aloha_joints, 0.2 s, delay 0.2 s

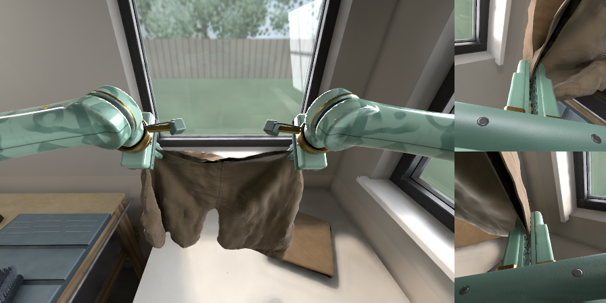R joints 103 44 -89 117 89 -99 16, 515 -169 546, 71 -1 -71, 71 0 71, 4. L joints 103 45 -87 118 90 -101 15, 511 178 552, 71 1 -70, -70 1 -71, 4. Torso joints 630. Base. Head 0 30. Camera 104 0 793, 86 0 -50, 0 -100 0
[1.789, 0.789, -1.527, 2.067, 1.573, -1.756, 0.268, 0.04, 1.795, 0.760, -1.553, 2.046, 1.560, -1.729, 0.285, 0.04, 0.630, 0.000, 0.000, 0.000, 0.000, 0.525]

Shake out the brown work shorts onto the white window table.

[1.791, 0.789, -1.527, 2.066, 1.574, -1.758, 0.269, 0.00, 1.794, 0.761, -1.553, 2.048, 1.559, -1.729, 0.286, 0.05, 0.630, 0.000, 0.000, 0.000, 0.000, 0.525]
